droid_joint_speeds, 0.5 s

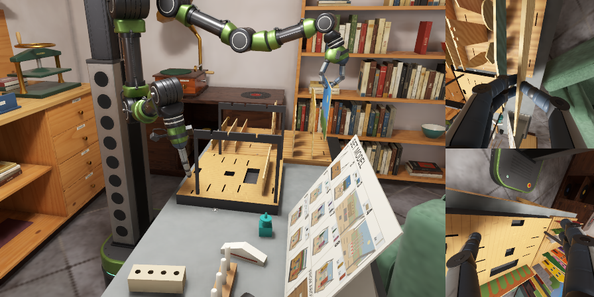R joints 48 -7 125 7 -106 -152, 316 -381 100, 0 56 -83, -35 77 53, 126, tips 0 -75 146, 12 74 147, -12 74 147. L joints -13 61 47 0 -77 -164, 781 29 267, -17 -14 -98, 99 -1 -17, 0, tips 0 7 144, 12 -7 146, -12 -7 146. Torso joints 632. Base. Camera 649 -1342 529, -20 91 -38, 98 21 0

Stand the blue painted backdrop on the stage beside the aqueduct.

[0.00, 0.00, 0.01, 0.00, -0.01, 0.00, 0.00, 0.000, 0.000, 0.000, 0.000, 0.000, 0.000, 0.000, 0.000, 0.000, 0.00, 0.00, 0.01, 0.00, -0.01, 0.00, 1.00, 0.000, 0.001, 0.002, 0.000, 0.000, 0.000, 0.000, 0.000, 0.000, 0.043, 0.000, 0.000, 0.000]
